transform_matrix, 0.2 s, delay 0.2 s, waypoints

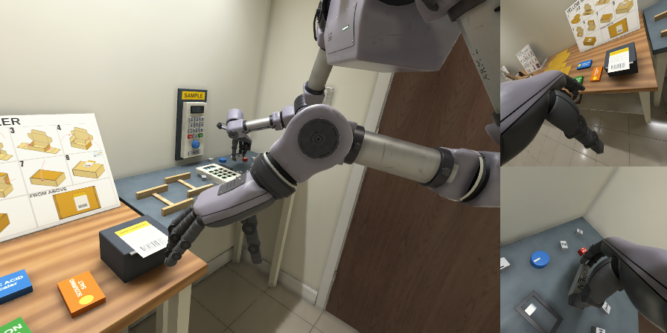R 292 -630 58, 0 -1 -100, -39 -92 1, 66, tips 15 6 125, 24 86 125, 5 87 126, -11 40 60, -27 38 55. L 260 300 188, 0 0 -100, -100 0 0, 96, tips 15 12 123, 26 -105 124, 5 -106 125, -16 -106 122, -40 -102 103. Base. Camera 233 633 443, -1 -95 -32, -99 -4 13
right matrix: 0.921 -0.389 -0.002 0.292 -0.389 -0.921 -0.007 -0.630 0.001 0.008 -1.000 0.058; gripper: 0.066; thumb: 0.015 0.006 0.125; index: 0.024 0.086 0.125; middle: 0.005 0.087 0.126; ring: -0.011 0.040 0.060; little: -0.027 0.038 0.055
left matrix: 0.000 -1.000 0.000 0.260 -1.000 0.000 -0.001 0.300 0.001 0.000 -1.000 0.188; gripper: 0.096; thumb: 0.015 0.012 0.123; index: 0.026 -0.105 0.124; middle: 0.005 -0.106 0.125; ring: -0.016 -0.106 0.122; little: -0.040 -0.102 0.103
base: 0.000 0.000 0.000

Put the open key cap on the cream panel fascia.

right matrix: 0.998 -0.057 -0.002 0.285 -0.057 -0.998 -0.002 -0.598 -0.002 0.002 -1.000 0.070; gripper: 0.051; thumb: 0.015 0.014 0.125; index: 0.024 0.081 0.125; middle: 0.005 0.084 0.125; ring: -0.011 0.041 0.057; little: -0.027 0.038 0.053
left matrix: 0.000 -1.000 -0.001 0.260 -1.000 0.000 0.000 0.300 0.000 0.001 -1.000 0.188
